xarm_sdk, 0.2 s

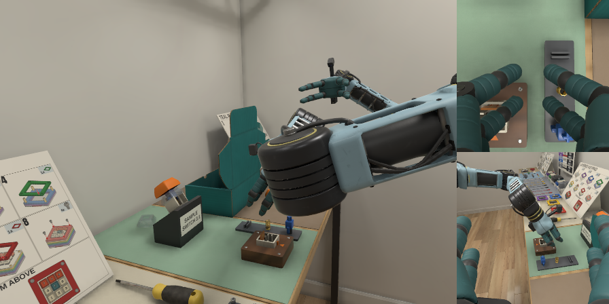R 479 -161 351, -13 98 -13, 99 12 -8, 112, tips 19 -66 131, 19 66 131, -19 66 131, -19 -66 131. L 512 152 95, 49 11 -86, 22 -98 0, 19, tips 19 17 130, 19 -18 130, -19 -18 130, -19 18 130. Base. Camera 112 744 378, 63 -75 -21, -77 -63 -5
right.set_servo_cartesian([478.7, -160.8, 350.9, -148.1, -81.4, 65.3])
right.set_gripper_position(850)
right.move_thumb(18.6, -65.9, 131.1)
right.move_index(18.6, 65.7, 131.2)
right.move_middle(-18.6, 65.7, 131.2)
right.move_ring(-18.6, -65.7, 131.2)
left.set_servo_cartesian([511.9, 151.8, 95.2, -179.8, -30.2, 12.7])
left.set_gripper_position(147)
left.move_thumb(18.6, 17.5, 130.1)
left.move_index(18.6, -18.1, 130.1)
left.move_middle(-18.6, -17.9, 130.1)
left.move_ring(-18.6, 18.2, 130.1)
base.move(0.0, 0.0, 0.0)

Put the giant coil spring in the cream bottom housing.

right.set_servo_cartesian([478.8, -161.3, 350.9, -148.5, -81.5, 65.7])
left.set_servo_cartesian([529.4, 115.0, 85.7, -180.1, -29.3, 12.8])
left.set_gripper_position(159)
left.move_thumb(18.6, 19.4, 130.9)
left.move_index(18.6, -19.0, 131.0)
left.move_middle(-18.6, -19.0, 131.0)
left.move_ring(-18.6, 19.2, 131.0)
